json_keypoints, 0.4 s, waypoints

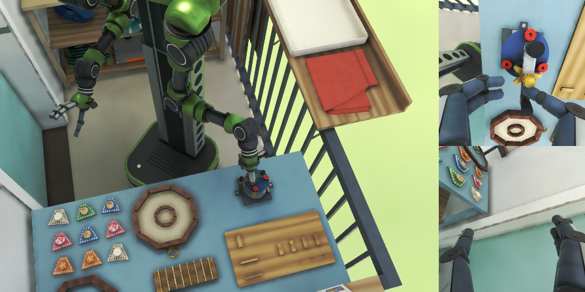R 392 -169 225, 99 7 -15, 16 -26 95, 126, tips 0 -75 146, 12 74 147, -12 74 147. L 170 529 152, 0 1 -100, 71 71 1, 27, tips 0 25 131, 12 -19 131, -12 -19 131. Base. Camera 810 725 1674, -40 -20 -89, -51 86 3
{"right": {"points": [274.0, -177.0, 242.7, 380.8, -150.3, 155.4, 404.0, -187.7, 294.8], "thumb": [0.0, -74.9, 145.6], "index": [11.5, 73.7, 146.7], "middle": [-11.5, 73.7, 146.7]}, "left": {"points": [169.4, 528.6, 271.9, 186.3, 545.9, 152.0, 153.2, 512.7, 151.7], "thumb": [0.0, 25.1, 131.0], "index": [11.5, -18.8, 130.8], "middle": [-11.5, -19.1, 130.7]}, "base": [0.0, 0.0, 0.000]}

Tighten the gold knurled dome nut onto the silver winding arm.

{"right": {"points": [272.1, -178.0, 241.5, 379.8, -151.2, 155.4, 401.6, -188.8, 294.8], "thumb": [0.0, -74.8, 145.6], "index": [11.5, 73.6, 146.8], "middle": [-11.5, 73.6, 146.8]}, "left": {"points": [160.8, 555.7, 271.9, 174.6, 570.5, 152.0, 146.8, 542.4, 151.8], "thumb": [0.0, 17.1, 129.0], "index": [11.5, -18.0, 130.7], "middle": [-11.5, -19.7, 130.6]}, "base": [-0.4, -0.4, 0.002]}
